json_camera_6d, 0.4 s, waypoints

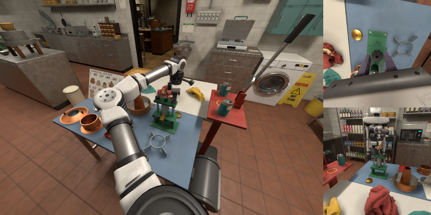R 79 -49 679, 0 75 66, -5 66 -75, 37. Base. Head 7 41. Camera 675, 0 -76 -66
{"arm": {"position": [0.079, -0.049, 0.679], "rotation": [0.999, 0.032, -0.036, -0.048, 0.657, -0.752], "gripper": 0.037}, "base": [0.000, 0.000, 0.000], "head": [0.123, 0.715]}

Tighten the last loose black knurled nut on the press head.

{"arm": {"position": [0.079, -0.050, 0.679], "rotation": [0.573, -0.540, 0.617, 0.819, 0.378, -0.430], "gripper": 0.037}, "base": [0.000, 0.000, 0.000], "head": [0.123, 0.715]}
